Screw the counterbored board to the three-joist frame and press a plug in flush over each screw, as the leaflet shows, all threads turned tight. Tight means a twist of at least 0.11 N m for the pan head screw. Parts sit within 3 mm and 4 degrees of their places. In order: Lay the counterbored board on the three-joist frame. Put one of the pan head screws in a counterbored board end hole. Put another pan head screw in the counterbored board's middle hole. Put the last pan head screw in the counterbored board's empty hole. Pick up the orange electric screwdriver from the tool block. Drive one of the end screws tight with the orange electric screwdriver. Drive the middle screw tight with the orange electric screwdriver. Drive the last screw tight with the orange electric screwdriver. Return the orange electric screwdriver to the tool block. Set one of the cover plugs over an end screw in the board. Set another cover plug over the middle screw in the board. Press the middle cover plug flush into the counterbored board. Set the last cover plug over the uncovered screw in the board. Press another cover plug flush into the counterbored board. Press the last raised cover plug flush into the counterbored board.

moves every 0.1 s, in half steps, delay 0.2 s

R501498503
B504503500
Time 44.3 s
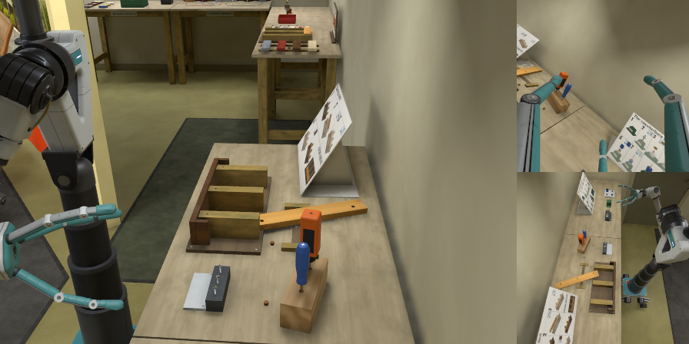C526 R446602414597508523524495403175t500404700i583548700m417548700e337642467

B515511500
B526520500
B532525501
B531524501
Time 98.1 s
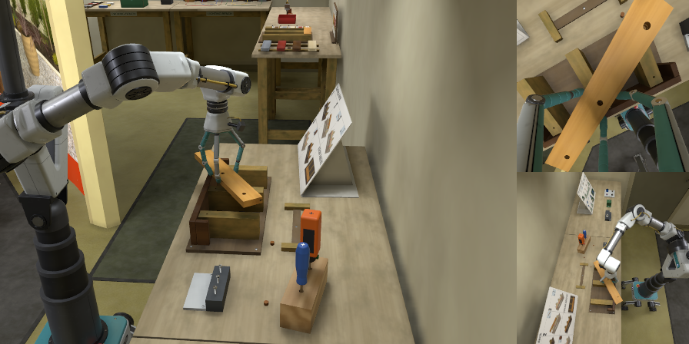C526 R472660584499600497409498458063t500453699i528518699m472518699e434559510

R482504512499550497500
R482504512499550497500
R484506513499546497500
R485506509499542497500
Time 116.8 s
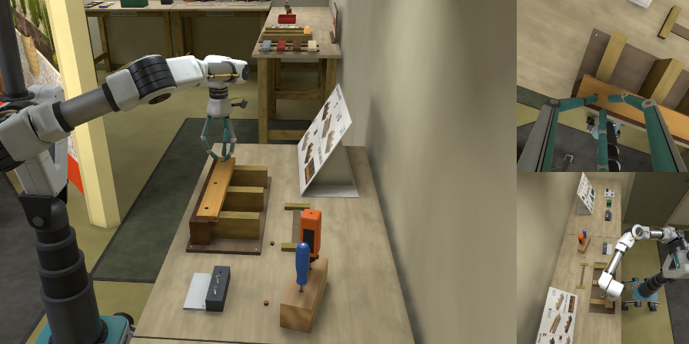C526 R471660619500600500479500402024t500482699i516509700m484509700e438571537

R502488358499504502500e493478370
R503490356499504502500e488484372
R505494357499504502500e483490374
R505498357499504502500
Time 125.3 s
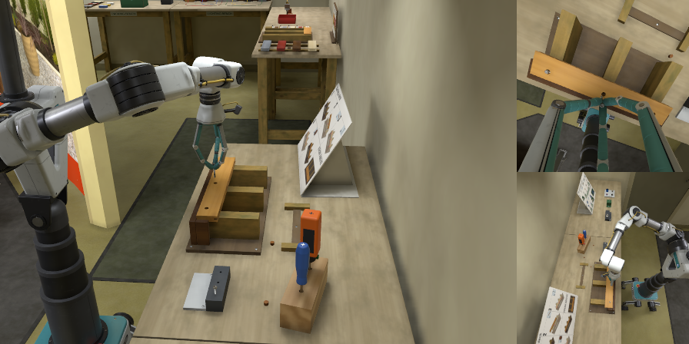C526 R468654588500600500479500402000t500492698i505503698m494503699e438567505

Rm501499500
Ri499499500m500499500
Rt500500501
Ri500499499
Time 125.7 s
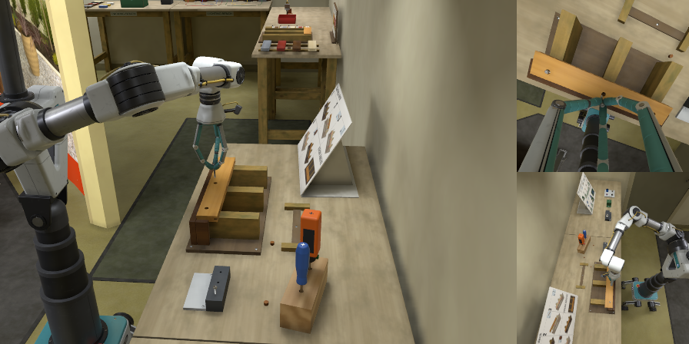C526 R468654588500600500479500402002t500492699i505503699m494504699e438567505

hold
Rt500500499i501500500
hold
hold
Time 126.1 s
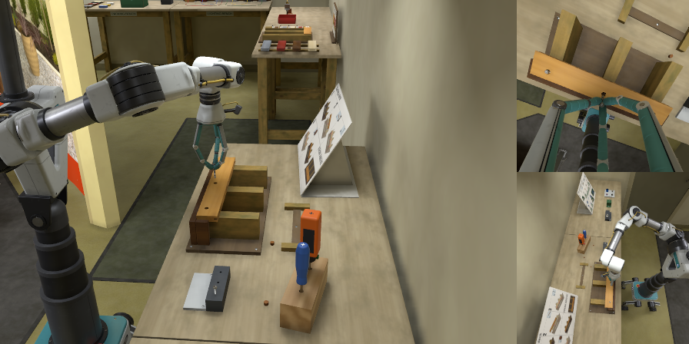C526 R468654588500600500479500402003t500491700i506503699m494503699e438567505

Rt500501500i499500500
Ri501501500m500501500
Ri499500500
hold
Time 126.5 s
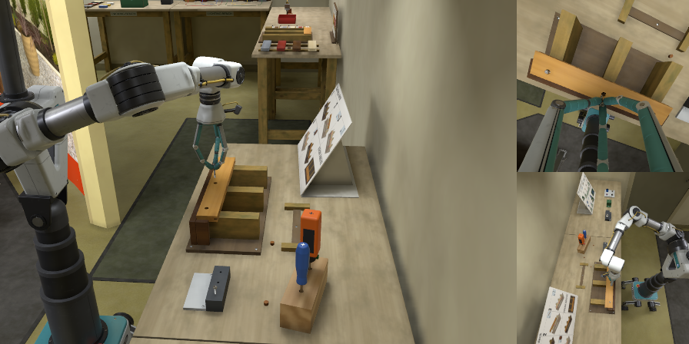C526 R468654588500600500479500402003t500491699i506503699m494503699e438567505

Ri501500500
Ri501500500
hold
hold
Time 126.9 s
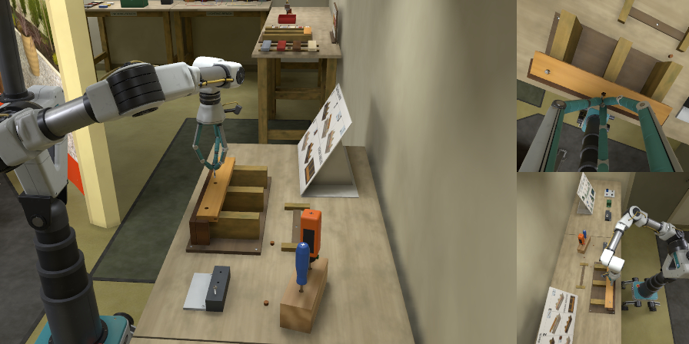C526 R468654588500600500479500402003t500491699i507504699m493504699e438567505

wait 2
R499510497
R500524496
R500534496
R499536497
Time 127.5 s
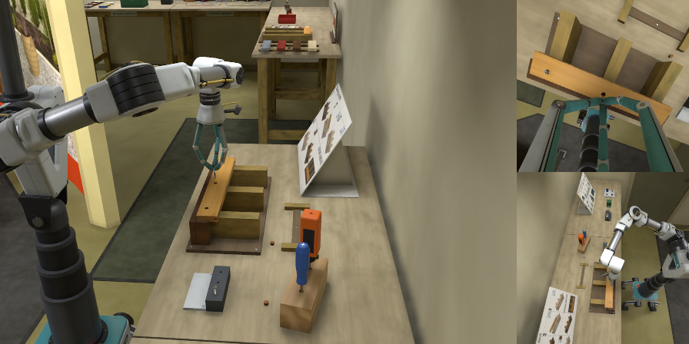C526 R468655588500600500479500402004t500491699i507504699m493504699e438568505

R499532502
R497528501
R497530503
R496532505
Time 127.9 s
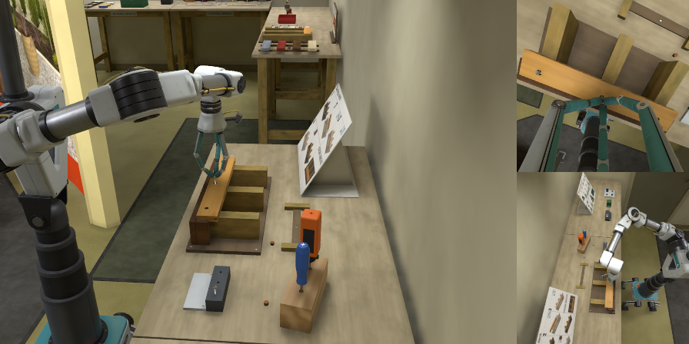C526 R468661587500600500479500402004t500491699i507504699m493504699e439570504

R496524505
hold
hold
hold
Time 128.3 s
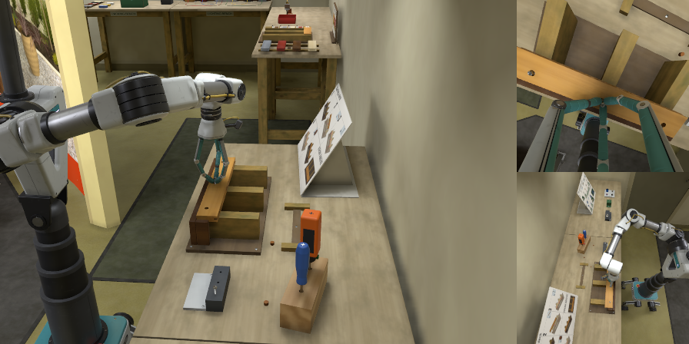C526 R468665587500600500479500402004t500491699i507504699m493504699e440573505

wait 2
Rm499500500
Rt500498500i502501500m498500500
Rt500496500i504503500m495502500
Rt500494500i506504500m494503500
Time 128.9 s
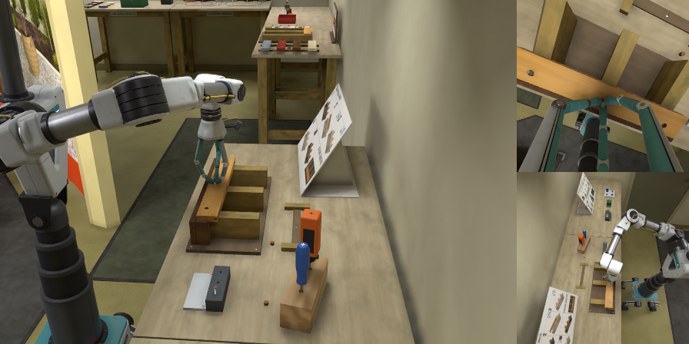C526 R468666587500600500479500402004t500491699i507504699m493505699e440573505

hold
hold
R497496501t500497500i503501500m497502500
R498482499t500497500i503501500
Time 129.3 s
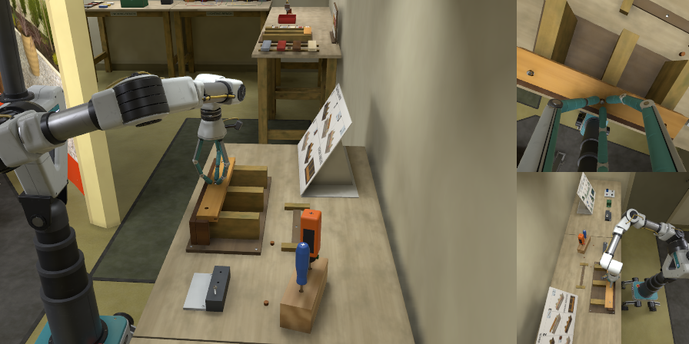C526 R468666587500600500479500402017t500485699i513507699m487507699e440573505

R499468493
R500460474
R502462449498502499500e483478452
R505466415e477480425
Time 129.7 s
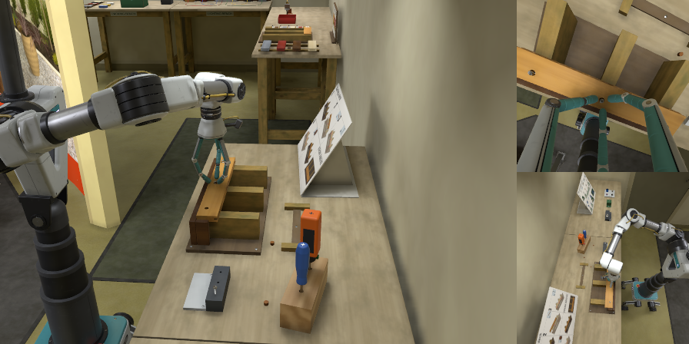C526 R468664587500600500479500402023t500482699i516509699m484509699e440572504

R507472388500504500500e469484403
R509480372500504500500
R509486363500506500500
R510492361
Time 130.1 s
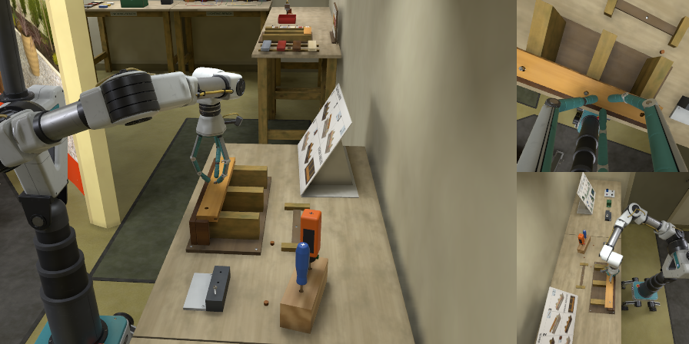C526 R469658575500600500478500402023t500482699i516509699m484509699e436569494

R510496361499506502500
R509500363497506501500
R507504362497506501500e443516401
R510506361498506499500e438518403
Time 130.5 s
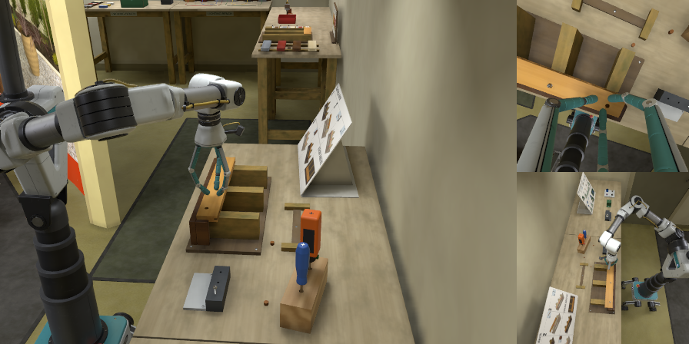C526 R471657552500600501475501403023t500482699i516509699m484509699e428570475

R507510362500506500500e436520409
R509514363500506500500
R509518363497506501500
R509520363498506499500
